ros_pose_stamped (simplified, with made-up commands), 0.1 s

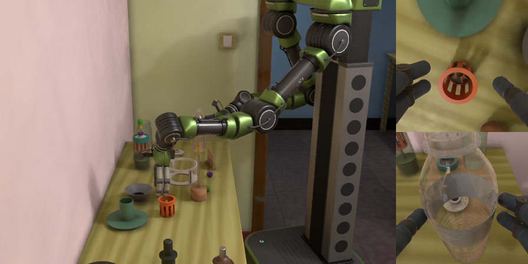R 450 -175 104, 87 -16 -46, -17 -98 0, 76, tips 0 -47 146, 12 46 146, -12 46 146. L 719 346 100, 12 5 -99, 1 -100 -5, 68, tips 0 43 145, 12 -42 146, -12 -42 146. Camera 958 1827 823, -23 -91 -33, -97 24 0
right_pose: {position: {x: 0.4500, y: -0.1755, z: 0.1044}, orientation: {x: 0.851, y: -0.075, z: 0.518, w: 0.046}}
right_gripper: {position: 0.0758}
right_thumb: {thumb_x: 0.0000, thumb_y: -0.0471, thumb_z: 0.1456}
right_index: {index_x: 0.0115, index_y: 0.0460, index_z: 0.1461}
right_middle: {middle_x: -0.0115, middle_y: 0.0456, middle_z: 0.1464}
left_pose: {position: {x: 0.7194, y: 0.3461, z: 0.1003}, orientation: {x: -0.998, y: -0.002, z: -0.058, w: 0.023}}
left_gripper: {position: 0.0680}
left_thumb: {thumb_x: 0.0000, thumb_y: 0.0430, thumb_z: 0.1451}
left_index: {index_x: 0.0115, index_y: -0.0421, index_z: 0.1465}
left_middle: {middle_x: -0.0115, middle_y: -0.0421, middle_z: 0.1465}

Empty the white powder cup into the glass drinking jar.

right_pose: {position: {x: 0.4409, y: -0.1740, z: 0.1099}, orientation: {x: 0.851, y: -0.075, z: 0.518, w: 0.046}}
right_gripper: {position: 0.0766}
right_thumb: {thumb_x: 0.0000, thumb_y: -0.0470, thumb_z: 0.1457}
right_index: {index_x: 0.0115, index_y: 0.0465, index_z: 0.1461}
right_middle: {middle_x: -0.0115, middle_y: 0.0460, middle_z: 0.1463}
left_gripper: {position: 0.0686}
left_thumb: {thumb_x: 0.0000, thumb_y: 0.0433, thumb_z: 0.1451}
left_index: {index_x: 0.0115, index_y: -0.0426, index_z: 0.1465}
left_middle: {middle_x: -0.0115, middle_y: -0.0426, middle_z: 0.1465}
